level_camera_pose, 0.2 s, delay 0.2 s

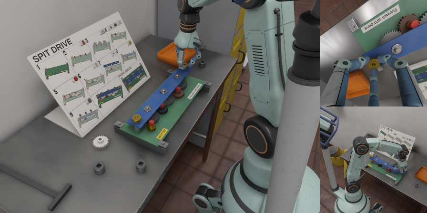R 107 538 859, 1 100 0, -100 1 -3, 22, tips 0 -19 146, 17 8 146, -17 10 146. Base. Camera 1499, 1 67 75, 100 -1 0
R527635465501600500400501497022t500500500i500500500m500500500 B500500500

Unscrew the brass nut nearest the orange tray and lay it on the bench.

R527634465500600499445500417007t500516492i480489488m519490489
